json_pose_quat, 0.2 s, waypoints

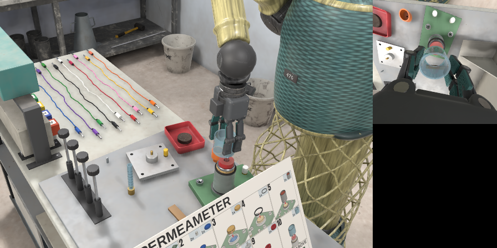R 559 157 226, 1 0 -100, 7 100 0, 57. Base. Camera 1047 772 840, -41 -69 -59, -87 49 4
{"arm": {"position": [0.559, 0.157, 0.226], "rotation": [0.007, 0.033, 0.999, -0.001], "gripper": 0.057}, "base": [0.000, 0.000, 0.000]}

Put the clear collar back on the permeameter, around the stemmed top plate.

{"arm": {"position": [0.547, 0.158, 0.205], "rotation": [0.002, 0.033, 0.999, -0.001], "gripper": 0.055}}
